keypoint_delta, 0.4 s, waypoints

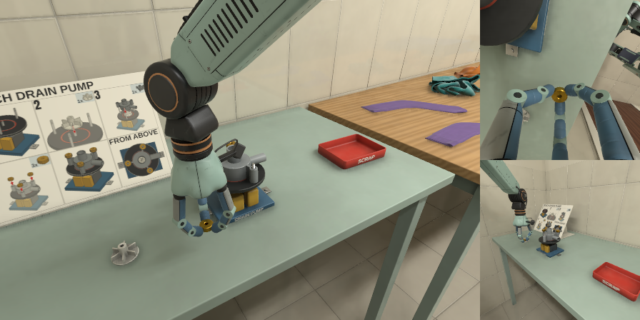R -77 344 361, 2 100 0, 22 0 -97, 19, tips 0 -18 146, 15 8 146, -15 8 146. Camera 422, -2 51 86, 100 5 0

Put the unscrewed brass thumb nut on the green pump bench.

R497564495503501485496501514t500509496i488493494m512493494
